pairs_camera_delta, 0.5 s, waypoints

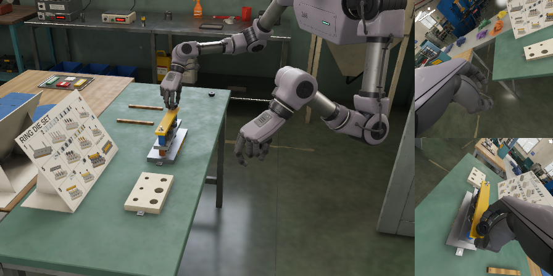R -143 -147 1749, -2 87 50, -40 45 -80, 40, tips 15 19 124, 23 74 125, 5 74 126, -11 40 66, -27 38 59. L 119 52 1061, -1 88 48, 94 -16 31, 36, tips 15 -21 124, 23 -72 125, 5 -72 126, -11 -40 66, -27 -37 59. Base. Camera 869, 2 -88 -48

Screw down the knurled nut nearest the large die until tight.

R: position x=-1 y=-1 z=-2 rotation rx=+0.5 ry=-54.5 rz=-30.8 thumb thumb_x=+0 thumb_y=-1 thumb_z=+0 index index_x=+0 index_y=+0 index_z=+0 middle middle_x=+0 middle_y=+1 middle_z=+0 ring ring_x=+0 ring_y=+0 ring_z=+0 little little_x=+0 little_y=+0 little_z=-1 | L: position x=+0 y=+0 z=+0 grip=+1 thumb thumb_x=+0 thumb_y=+0 thumb_z=+0 index index_x=+0 index_y=+1 index_z=+0 middle middle_x=+0 middle_y=+0 middle_z=+0 ring ring_x=+0 ring_y=+0 ring_z=+0 little little_x=+0 little_y=+0 little_z=+0 | base forward=+0 left=+0 turn_left=+0.0
